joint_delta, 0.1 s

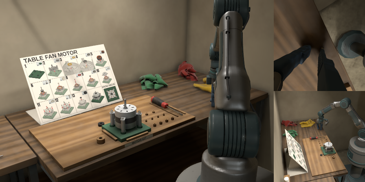R joints 44 38 92 0 50 -92, 460 -413 16, 0 0 -100, -74 67 0, 26. Torso joints 52. Base. Camera -441 611 579, 78 -51 -35, -56 -83 -2

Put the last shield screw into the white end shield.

R509499506496493447500 B500500500
